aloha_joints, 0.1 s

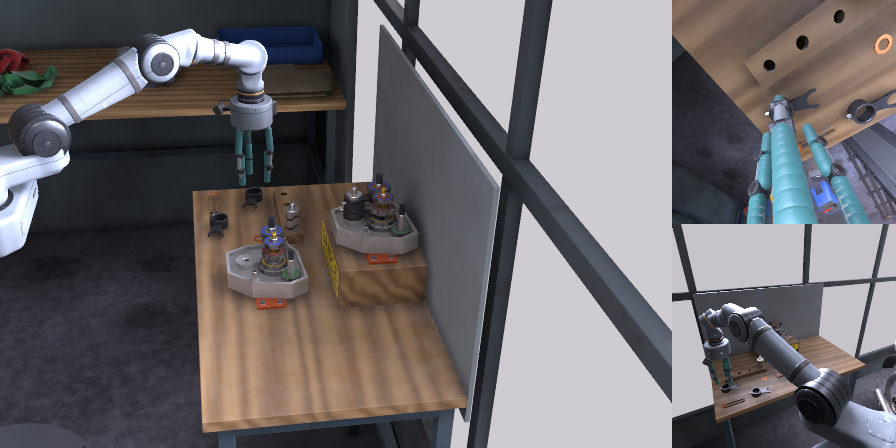R joints -33 9 59 50 -25 85 -10, 644 286 69, 0 -1 -100, 17 -99 1, 56. Torso joints 760. Base. Camera 519 -1633 1020, 15 86 -49, 99 -16 2
[-0.576, 0.153, 1.028, 0.867, -0.441, 1.486, -0.175, 0.43, 0.760, 0.000, 0.000, 0.000]

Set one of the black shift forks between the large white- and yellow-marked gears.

[-0.634, 0.231, 1.053, 0.870, -0.413, 1.444, -0.192, 0.43, 0.760, 0.000, 0.000, 0.000]
